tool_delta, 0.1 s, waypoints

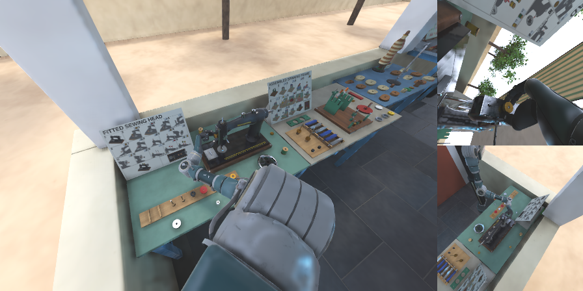R -24 610 566, 88 -3 48, -46 -31 83, 19, tips 14 30 124, 24 63 125, 7 64 125, -10 43 57, -22 42 52. Base. Head -57 50. Camera 797, 0 77 64, 100 0 0

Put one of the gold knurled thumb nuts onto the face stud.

R500500500501498541486t501509498i499495499m500494498r500500501l500500499 B500499500 E502499
